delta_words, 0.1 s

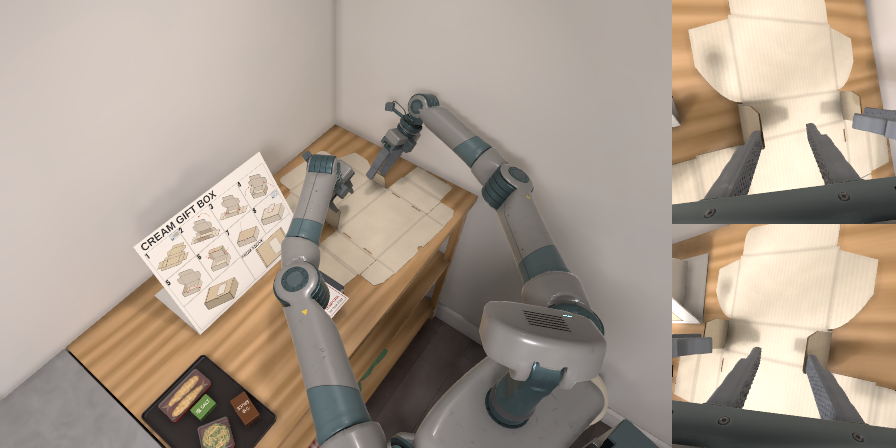R 130 1083 1093, -46 88 -14, 62 43 66, 63. L 17 1081 978, 19 89 42, 63 -43 65, 62. Base. Camera 1182, 0 77 63, 100 0 0

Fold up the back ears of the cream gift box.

R left 12 down 47 near 9 tipnear 5 tipleft 5 open 1 L right 14 down 50 away 16 tipaway 4 tipright 5 open 1 B500500500
